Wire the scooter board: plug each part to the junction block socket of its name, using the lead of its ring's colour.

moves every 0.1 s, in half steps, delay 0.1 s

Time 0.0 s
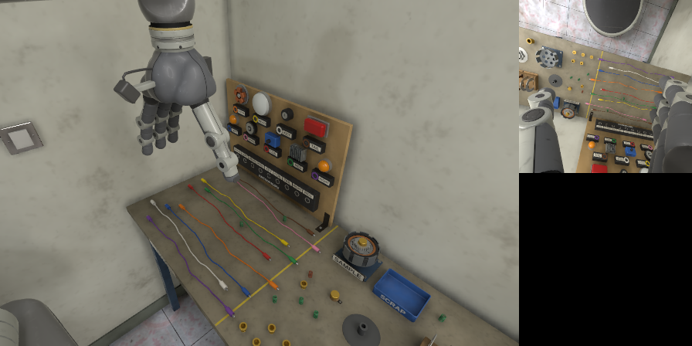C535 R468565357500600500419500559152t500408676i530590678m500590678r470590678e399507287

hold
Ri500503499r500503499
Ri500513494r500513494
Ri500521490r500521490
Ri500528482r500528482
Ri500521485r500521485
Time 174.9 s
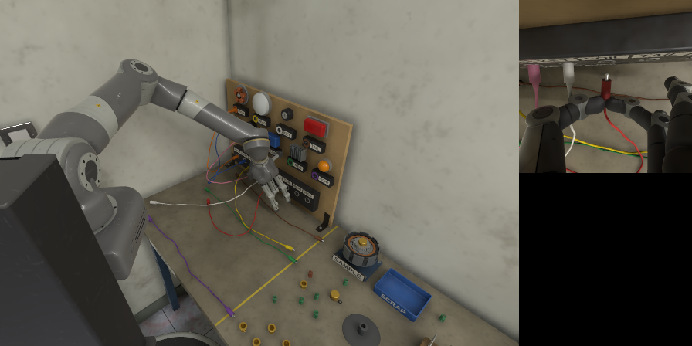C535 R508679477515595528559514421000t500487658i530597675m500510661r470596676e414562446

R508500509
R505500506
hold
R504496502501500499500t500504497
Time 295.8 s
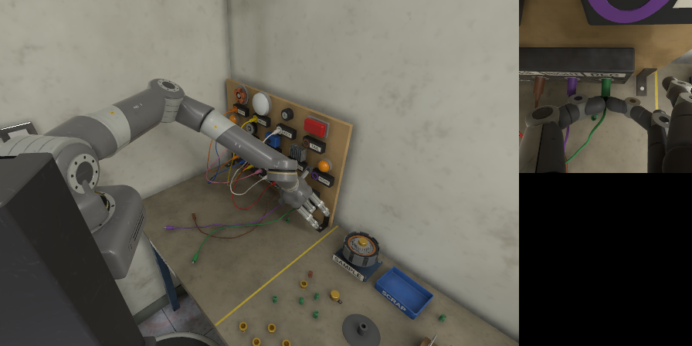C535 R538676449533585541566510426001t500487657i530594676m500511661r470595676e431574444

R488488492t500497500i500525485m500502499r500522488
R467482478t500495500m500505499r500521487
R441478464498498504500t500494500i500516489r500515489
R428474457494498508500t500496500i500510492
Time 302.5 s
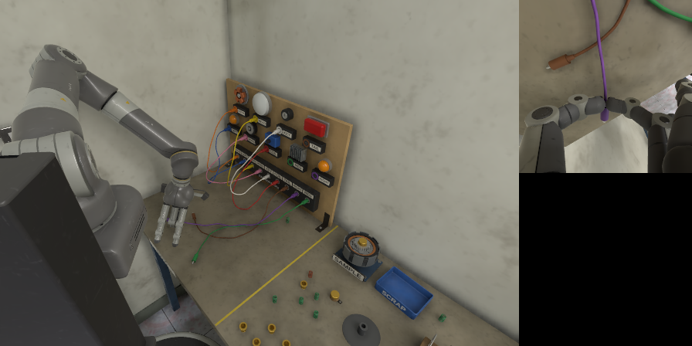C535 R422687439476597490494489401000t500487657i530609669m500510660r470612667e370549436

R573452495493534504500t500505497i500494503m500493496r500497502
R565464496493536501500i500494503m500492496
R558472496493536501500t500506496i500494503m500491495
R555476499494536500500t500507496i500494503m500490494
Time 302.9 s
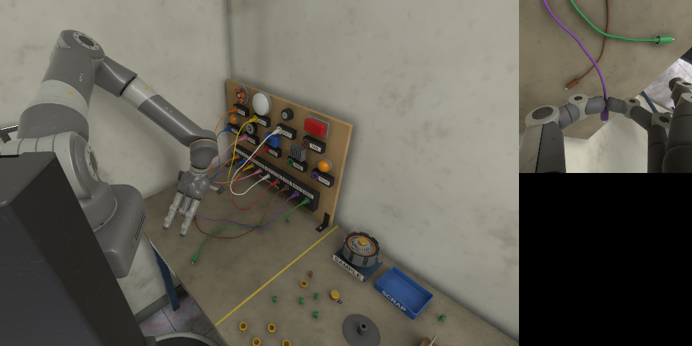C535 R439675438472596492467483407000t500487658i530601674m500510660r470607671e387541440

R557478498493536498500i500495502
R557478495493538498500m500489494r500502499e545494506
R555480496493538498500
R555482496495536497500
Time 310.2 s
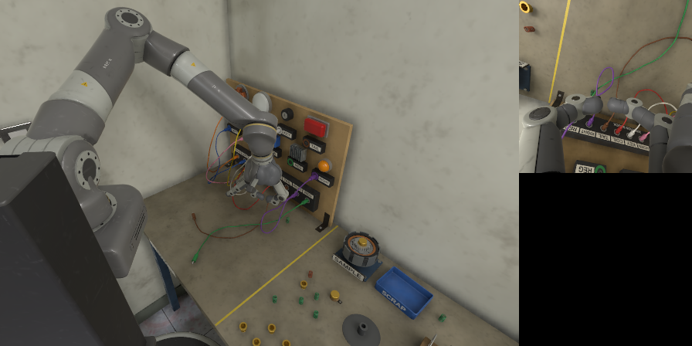C535 R501653426505599511409500542004t500485657i530620661m500512658r470619662e416531439

R406540484474478513500t500499501i500509492m500503502r500505495
R409542484472480511500t500499501m500502501r500505496
R409542484472482511500i500505496e432540507
R409542484472484514500i500504497e436542506
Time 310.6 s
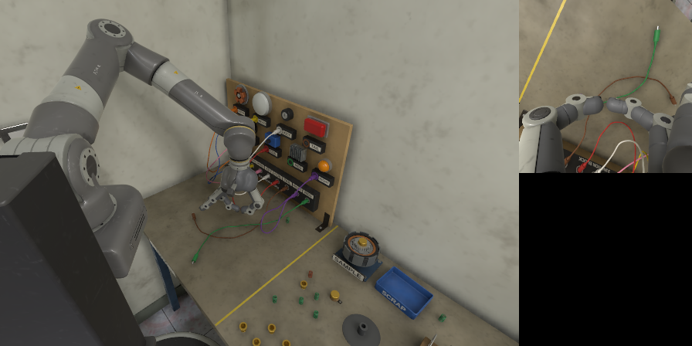C535 R478663421496599488403499524005t500485657i530623659m500512660r470619662e397540442

R413546483472484514500t500500501i500501498r500504496e440546505
R416554484474484513500
R422562484477488510500i500501499r500502498
R430570487483490507500i500503497r500505496
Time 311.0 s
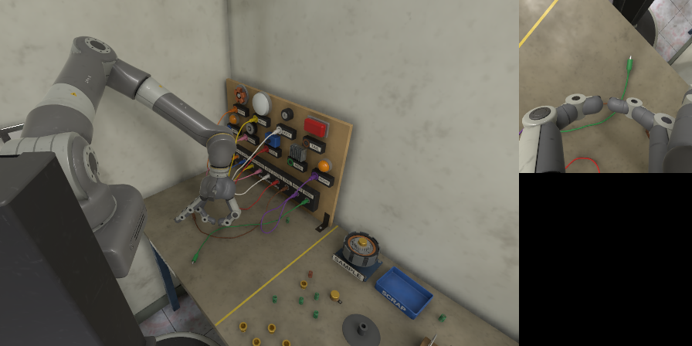C535 R460672417490595469401494514006t500484658i530622659m500513660r470622660e387548442

R448574490490494506500i500503497r500505496
R468574494494498505500i500504496r500503497
R483560496i500503497
R494542500i500503497
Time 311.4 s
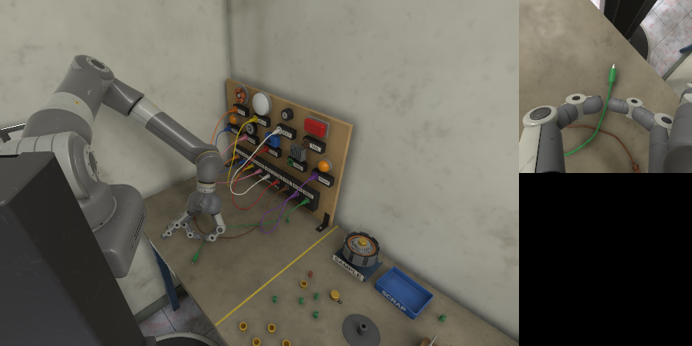C535 R448688414488591459401491510006t500484658i530620661m500513660r470625657e383560443

R499520501r500503497
hold
Ri500503497
Ri500503497
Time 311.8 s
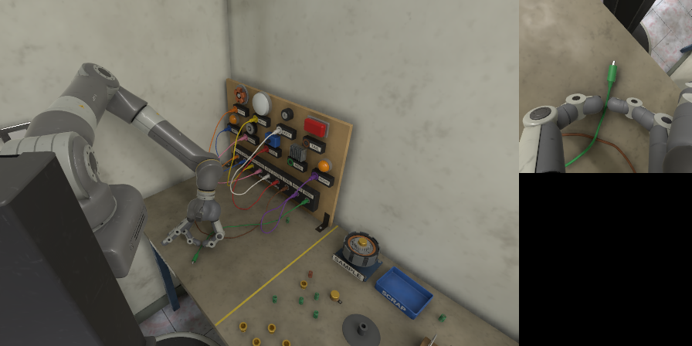C535 R447694414487591460401491510006t500484658i530619662m500513660r470622659e384564443

R499500499503502500500i500503497
R495500491513508499500i500503497e503486500
R491500484520514498500
R490500480524516497500
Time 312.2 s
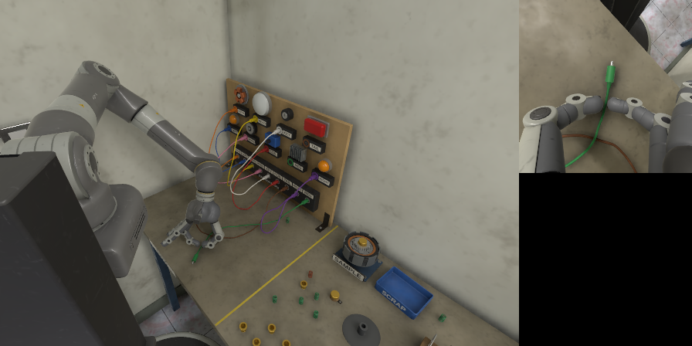C535 R447694413486593466401490514006t500484658i530616664m500513660r470622659e385562443

R490502482524516497500
R495510488514510498500
R498520494i500506495
R500520494
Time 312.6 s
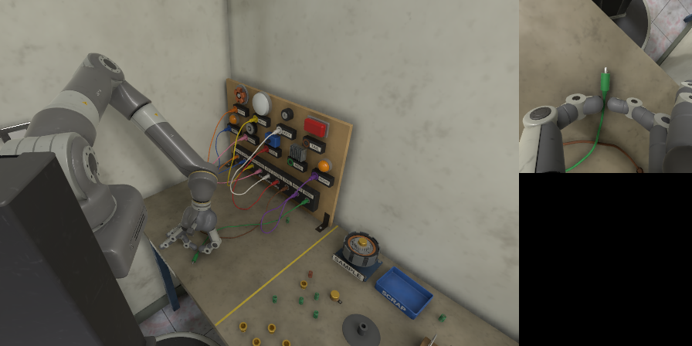C535 R445696410485597480403490521006t500484658i530616665m500513660r470622659e389558444

R499514493
R498508489503500500500i500505496
R498504489i500505496
R498504491500500500500i500505496
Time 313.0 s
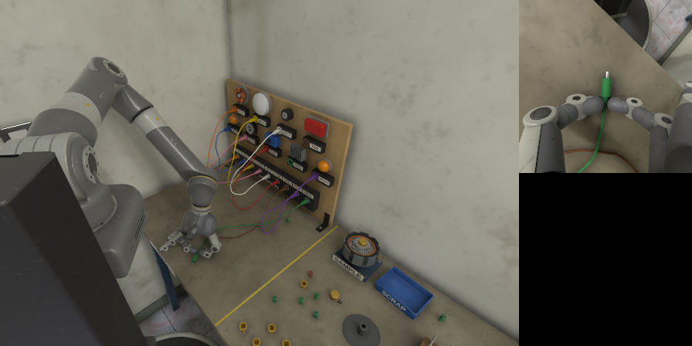C535 R445698408485597481403489521005t500485657i530620661m500513660r470622659e390560445

Ri500504496
Rt500498501
Rt500502501m500496500r500502498
Rt500503501m500495500
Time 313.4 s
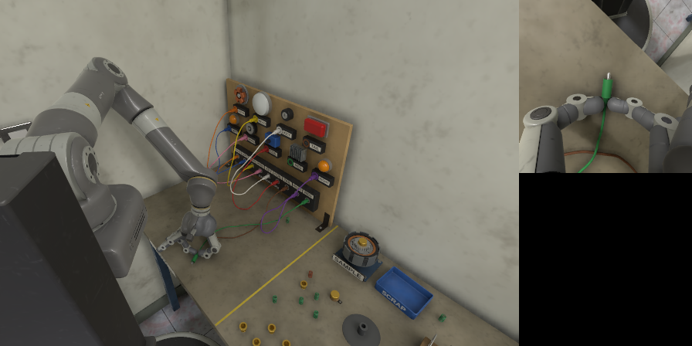C535 R445698408486597481403490521004t500486657i530624657m500513660r470622659e390560445

Rm500500501
Rt500500499i500499501m500497498
Rt500500499i500495505m500496496r500500499
Rt500501499i500494505m500493496r500499501
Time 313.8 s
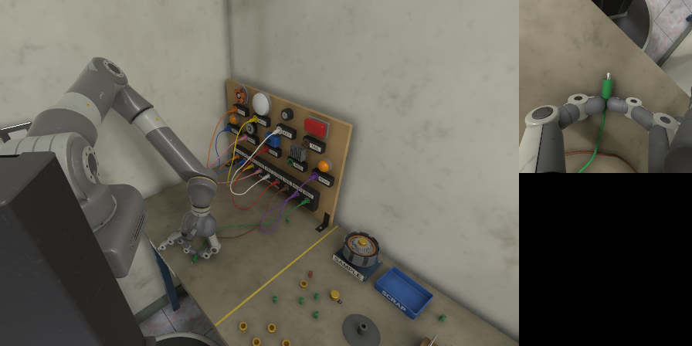C535 R445698408485597481403490521002t500487656i530623658m500512660r470620661e390560445

Rt500502500i500493506m500494497r500498501
Ri500496503m500496499
Rm500495498r500499501
R499498499t500503499i500502499m500494498r500493505
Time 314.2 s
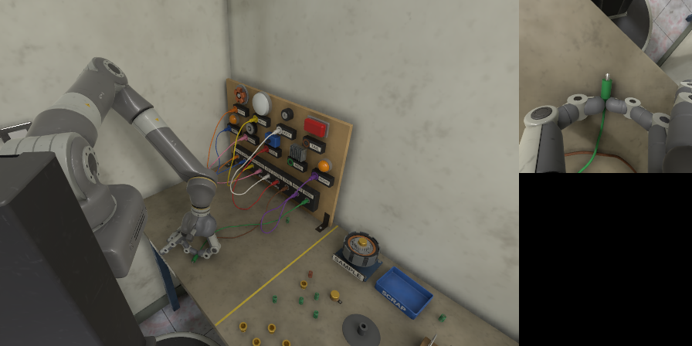C535 R445698408485597481403490521001t500487657i530614666m500511659r470618663e390560445

R501484499t500504499i500501499m500493497
R510466499499498501500t500505498i500500499r500494504
R528450499497494505500t500504498i500497502m500495497r500492505e510474499
R546440497497486508500t500503499i500492505m500496498r500492505e517474501
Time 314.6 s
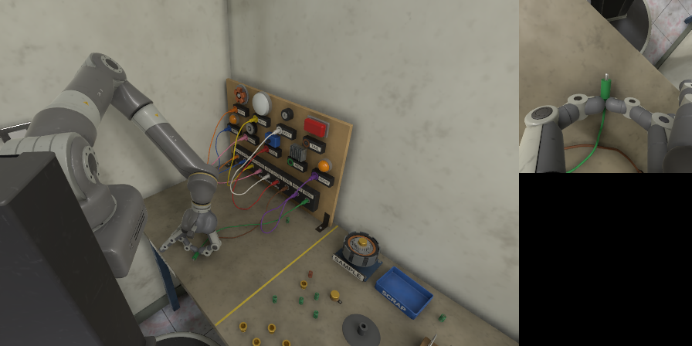C535 R447692408484597480403488519000t500487657i530613666m500510660r470611668e391556444

R557444498497476508500t500504498i500492505m500495497r500492505
R561456502495468510500i500492505m500493497r500492504
R558466505494464508500t500505497i500492505m500492496r500494503
R552474505497464505500t500506497i500492504m500491495r500495503
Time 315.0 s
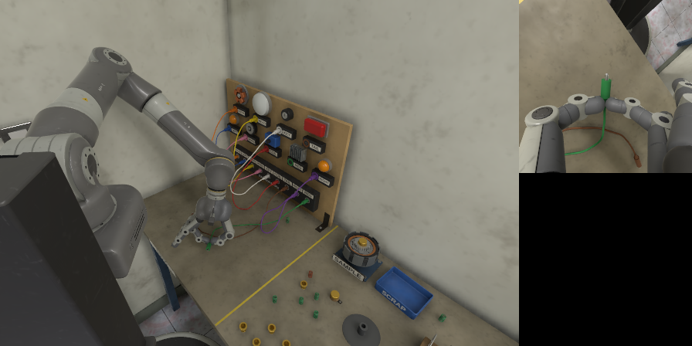C535 R459682408483595474402483501000t500487658i530605671m500510660r470602673e396554445

R546478504500464506500t500506496i500494503m500490494r500494503
R546482504500464506500t500507496
R545482506501464507500i500496501r500498501e508514503
R544482504501464507500r500498500e513514502
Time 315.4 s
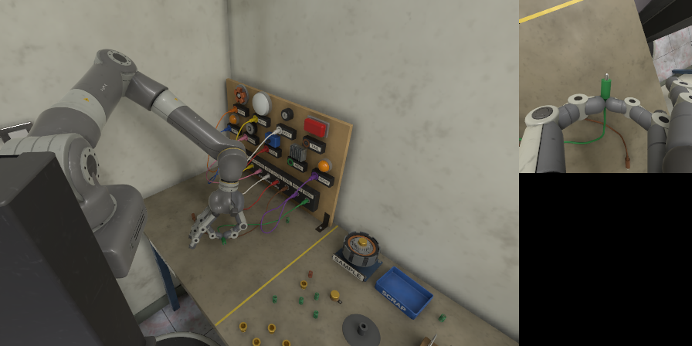C535 R469677409486594469406478474000t500487658i530599675m500510660r470595676e399555445

R544484504502464506500
R546484504502464506500
R545482506504464504500
R544482501504466504500
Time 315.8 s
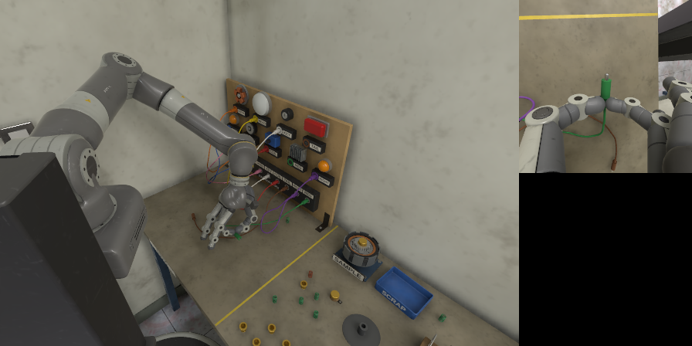C535 R481673410491594468421473445000t500487658i530595676m500510660r470594676e403557446

R543482500507466505500
R544482501507464505500
R543480500508464503500
R540480500508466503500e516494500
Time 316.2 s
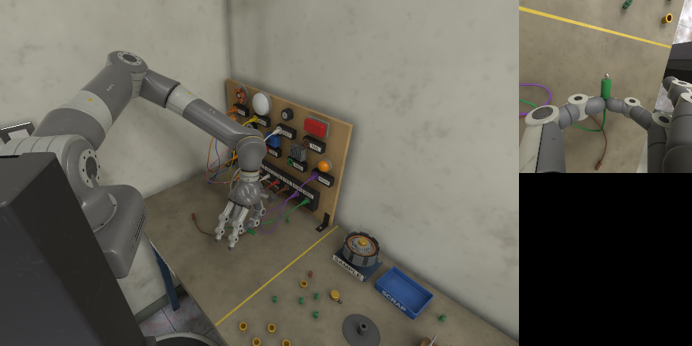C535 R490669410496595471440474425000t500487658i530595676m500510660r470594676e408555446

R540478500510466502500e513492499
R537478502511464501500e516486497
R532474506513466499500e514478495
R525472510513466499500e509476495
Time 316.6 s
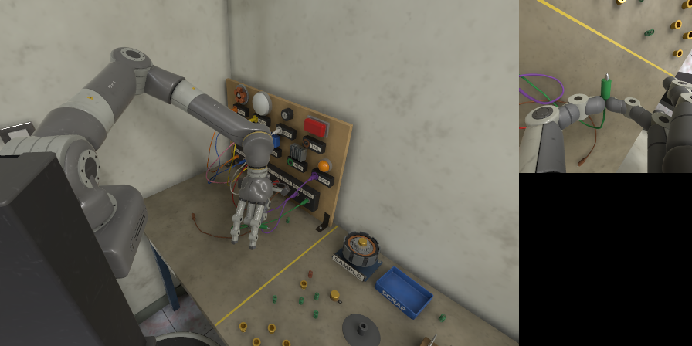C535 R498664411501597477460479411000t500487658i530595676m500510660r470594676e411554445

R515472516513466499500e500474494
R507474520514466498500e490476495
R499478523514466495500
R491480524514468495500
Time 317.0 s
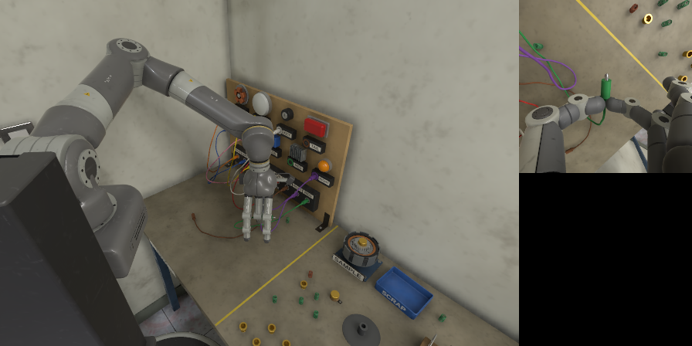C535 R501658415506599488485489402000t500487658i530595676m500510660r470594676e411548444

R486480520514468495500
R483480520516466494500
R481482517515468492500
R478484517515468492500
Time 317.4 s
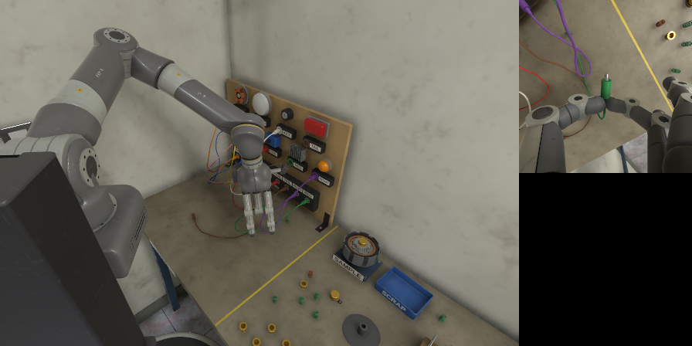C535 R498654420512599502510501401000t500487658i530595676m500510660r470594676e406542443

R475486517515466492500
R475486517512466492500e473488494
R475488517512468492500e475494496
R475488520512466492500
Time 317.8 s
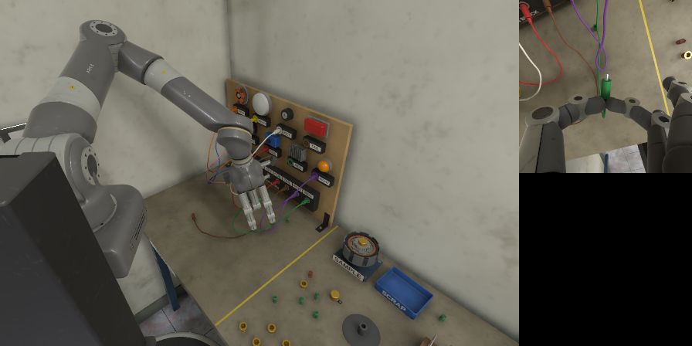C535 R492651424516597517538510408000t500487658i530595676m500510660r470594676e398537441

R473486524512466492500
R474486534512468492500
R487488557510474491500
R505492575506480492500
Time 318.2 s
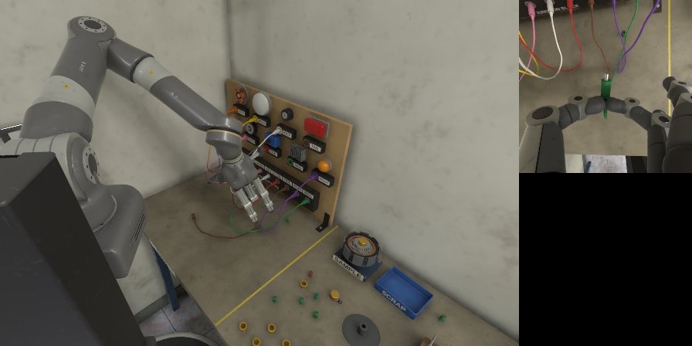C535 R487647433517594529560514421000t500487658i530595676m500510660r470594676e393535439

R539500580504490496500t500506496i500499501m500492496
R569506575t500504497m500496498
R584508570i500500501
R582506569500500500500m500495498r500501500e559532515
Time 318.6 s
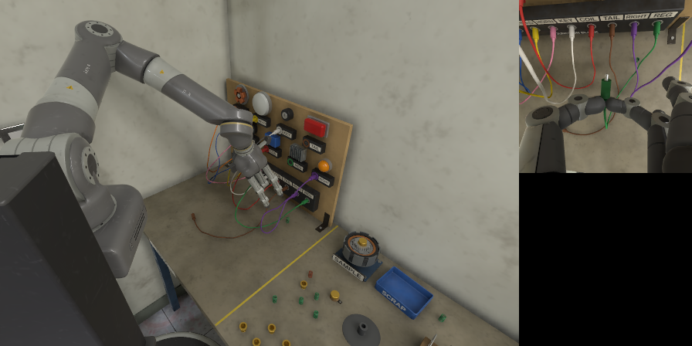C535 R497648448517593532563514424000t500487658i530594676m500510660r470594676e397538441

R573506564t500505496m500494497
R564504558t500506497m500490495
R550504541m500489494
R534502526t500507496m500488493
